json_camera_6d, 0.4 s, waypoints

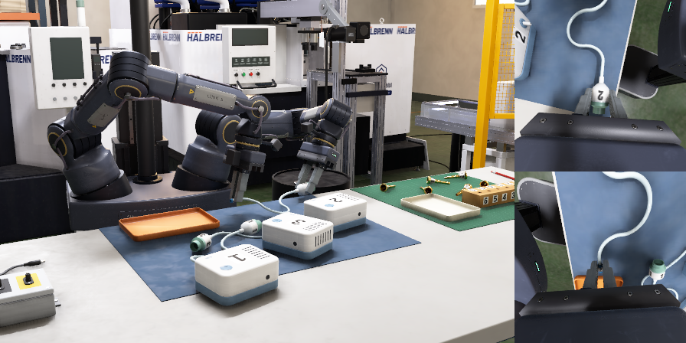R -52 62 1505, -20 98 8, 61 19 -77, 9. L 130 43 1642, -39 91 -10, -61 -18 77, 31. Camera 466, 0 -97 -24
{"right": {"position": [-0.052, 0.062, 1.505], "rotation": [0.770, 0.106, 0.629, 0.606, 0.186, -0.773], "gripper": 0.009}, "left": {"position": [0.130, 0.043, 1.642], "rotation": [-0.689, -0.363, -0.628, -0.608, -0.182, 0.773], "gripper": 0.031}}

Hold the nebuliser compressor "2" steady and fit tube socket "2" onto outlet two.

{"right": {"position": [-0.048, 0.060, 1.504], "rotation": [0.748, 0.088, 0.658, 0.637, 0.183, -0.749], "gripper": 0.000}, "left": {"position": [0.137, 0.043, 1.641], "rotation": [-0.685, -0.358, -0.635, -0.616, -0.182, 0.767], "gripper": 0.028}}
